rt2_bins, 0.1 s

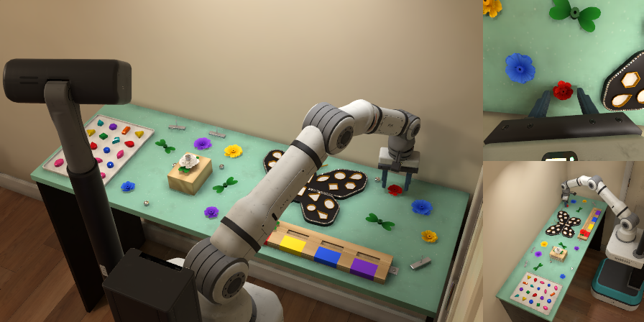R 702 -245 30, 0 -1 -100, -19 98 -1, 53. Base. Camera -612 -449 1267, 66 36 -66, 44 -90 -5

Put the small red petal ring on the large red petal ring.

0 128 128 125 128 128 128 132 128 128 128
